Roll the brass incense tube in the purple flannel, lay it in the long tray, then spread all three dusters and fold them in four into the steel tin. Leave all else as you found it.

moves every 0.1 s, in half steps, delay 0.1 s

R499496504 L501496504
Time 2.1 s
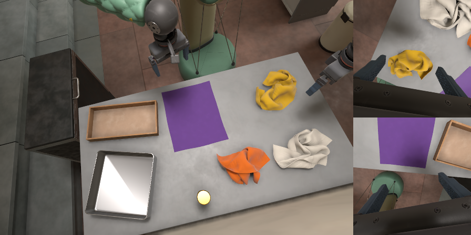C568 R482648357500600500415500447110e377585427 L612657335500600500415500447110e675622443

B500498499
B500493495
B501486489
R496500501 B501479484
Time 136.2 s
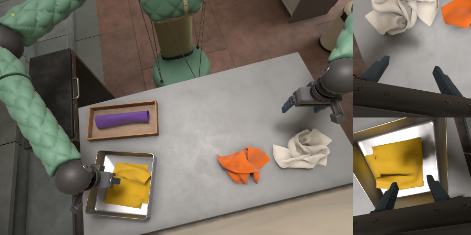C568 R421679258500600500400500508068e349607363 L594668316500600500400500504096e650607430

R531466507
R521476507
R513484505
hold
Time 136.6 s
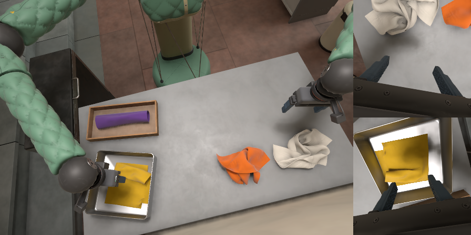C568 R427673259500600500400500508068e352604362 L594668316500600500400500504096e650607430

R502496502500500500503
hold
hold
hold
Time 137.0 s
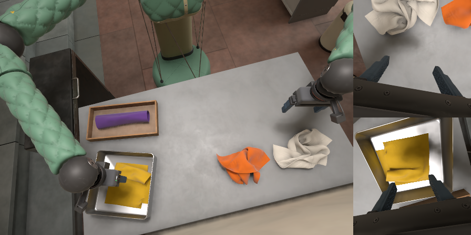C568 R428673259500600500400500508071e352604361 L594668316500600500400500504096e650607430

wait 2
R504496499500492498497
R511496496500482498492
R516498491502472498500
R519498490502466500495e545510473
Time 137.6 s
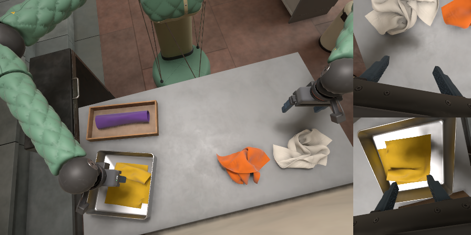C568 R429673258501600500400501502063e353605361 L594667316500600500400500504096e650607430

R519500490500464498500e543508475
R519498490500464498496
R518502492500462498500
R516502491500462498495
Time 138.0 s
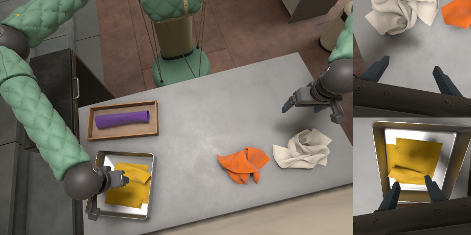C568 R433673256501600502403502476054e357605358 L594668316500600500400500504096e650607430

R516504491500462498500
R516504491500464498495
R514504493500464498500
R513506495500464498496e539512480
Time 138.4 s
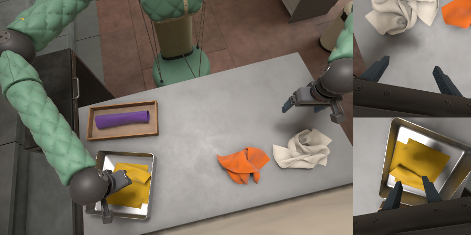C568 R436675253502600503413503451044e361608356 L594668316500600500400500504096e650607430

R512506494500464498500e539514480
R512506494500464500495e539520480
R509510496502464500500e539526480
R509510496502464498495e539524480
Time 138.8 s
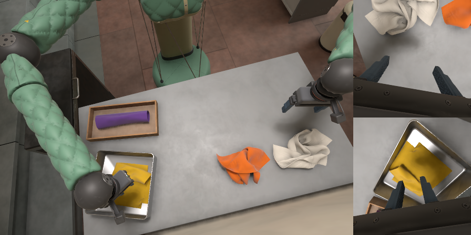C568 R439676252502600504429504430035e365609354 L594668316500600500400500504096e650607430

R507510495500464498500e535522483
R507512497500462498496e537520482
R507514497500462498500
R505514497500464498495
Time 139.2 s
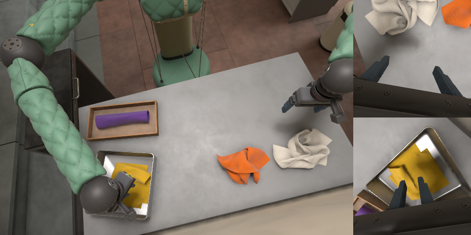C568 R441679250502600506451506413026e368611352 L594668316500600500400500504096e650607430

R502516498500464498500
R502516498502464498496
R502516500502464498500
R502520500500466498500e532520487
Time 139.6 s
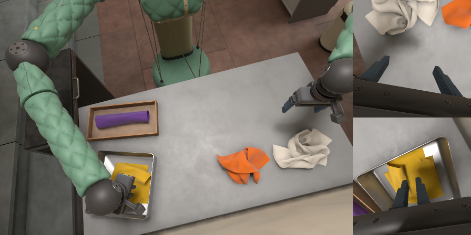C568 R442683249501600507476507403017e370614351 L594668316500600500400500504096e650607430

R500532500500478500500
R500542500500490500500
R500556502
R498558502500500500497
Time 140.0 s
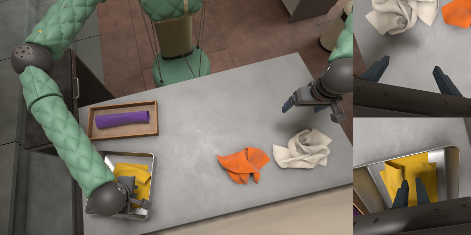C568 R442690249500600508493508401017e372618350 L594668316500600500400500504096e650607430

R498548502
R500532502e529522490
R500522502
R500516502
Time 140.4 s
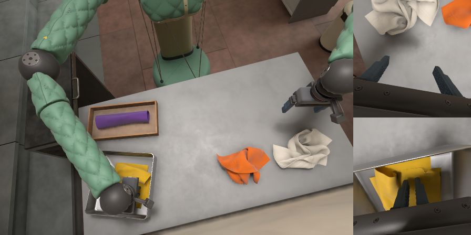C568 R442701249500600509493509401014e373623350 L594668316500600500400500504096e650607430

R497514503
R498508502
R498504502
hold
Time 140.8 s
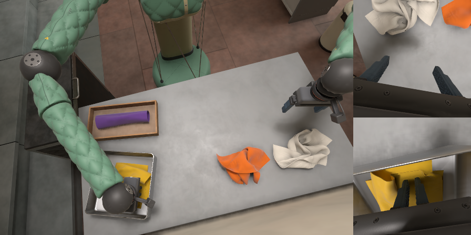C568 R442704249500600508493508401013e373624350 L594668316500600500400500504096e650607430

hold
R498500510498500500511
R498498516494500501521
R500498518494500501500
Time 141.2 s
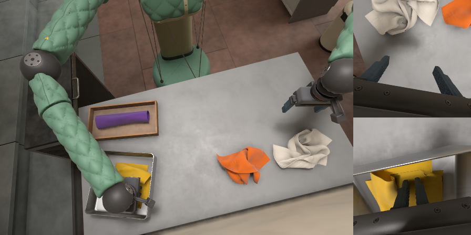C568 R442704249501600507493507401014e372624350 L594668316500600500400500504096e650607430

R500498518496500501528
R498500516
R501500515498500500510
R501498515
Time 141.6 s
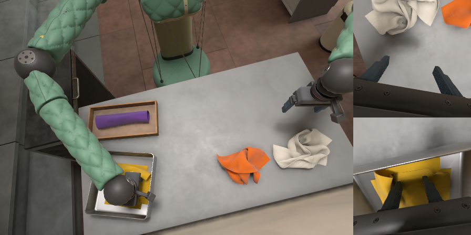C568 R442704253500600504493504400045e368623351 L594667316500600500400500504096e650607430

R501498515500500500510
R499498514500500500500
R499498514500500500510
R498498516
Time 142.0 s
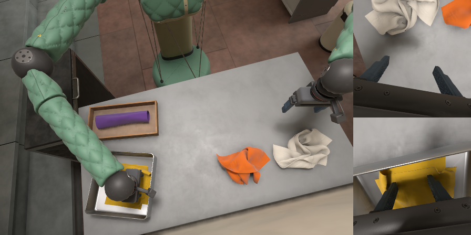C568 R443704255500600503493503400065e366623352 L594668316500600500400500504096e650607430

R500498516500500500511
R501498515
R501500515500500500510
R501498515
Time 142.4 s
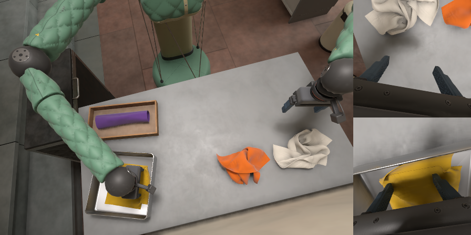C568 R443704258500600502493502400086e364622353 L594668316500600500400500504096e650607430

R499498514500500500510
R499498512e513502495
R498498508
R499498506
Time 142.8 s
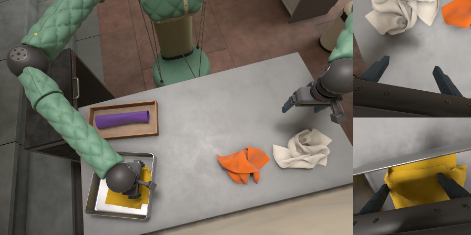C568 R443704260500600502493502400106e362622354 L594668316500600500400500504096e650607430

R499498504
hold
hold
R500476502
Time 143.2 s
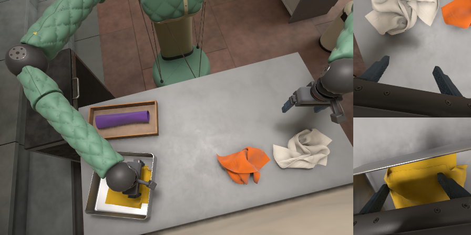C568 R443704260500600502493502400106e362621354 L594668316500600500400500504096e650607430

R500448502500502500497
R502418502500506500497
R507402506500512500497e515468495
R521392507498520500500e525460491
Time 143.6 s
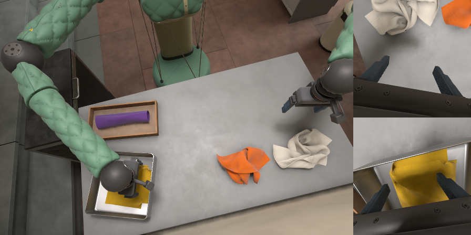C568 R443693261500600502490502401103e361618355 L594668316500600500400500504096e650607430

R535398508498528502500e533458491
R548426513498532502500e542472485
R558450515500532500500e550484480
R569468520500532500500e556490478
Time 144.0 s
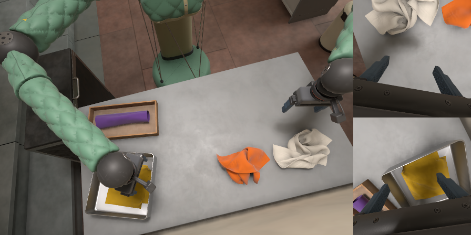C568 R451675262500600500470500405103e363608355 L594668316500600500400500504096e650607430

R585472523500534500500e565492476
R598474528500534500500e573490476
R607478533500534500500e584492472
R609484533500534500500e588496473
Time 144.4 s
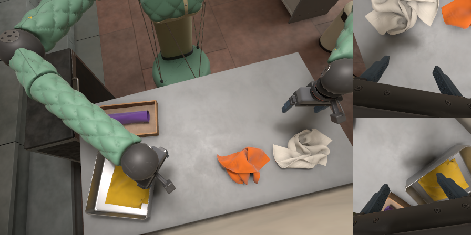C568 R470669267500600500447500415103e373604352 L594668316500600500400500504096e650607430

R610488531500534500500e592502474
R606490528500534500500e594504476
R603494525500532498500e593506478
R599496524498530498500e590506481
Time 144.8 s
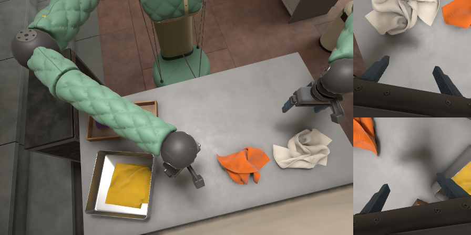C568 R493668273499600500428500431103e389601348 L594668316500600500400500504096e650607430

R597498526498528500500e592510484
R595498526500526500500e595510487
R595500524500526500500e599512490
R597502524500526500500e605514491
